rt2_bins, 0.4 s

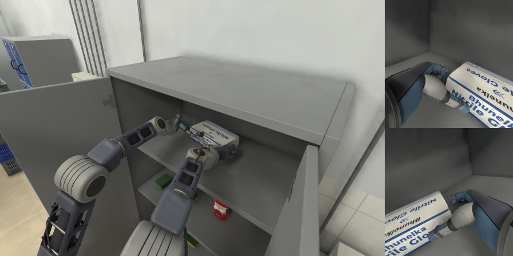R 857 -23 55, 73 56 -38, 61 -79 0, 81, tips 13 -10 103, 18 89 104, 3 90 105, -11 90 102. L 876 160 55, 64 -56 -52, -66 -75 1, 81, tips 13 10 103, 18 -89 104, 3 -89 105, -11 -90 102. Camera 273 -345 519, 67 55 -50, 64 -76 1

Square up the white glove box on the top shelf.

0 167 122 121 131 125 139 0 128 128 128 128 128 128 128 128 128 128 128 128 158 110 121 127 126 141 0 128 128 128 128 128 128 128 128 128 128 128 128
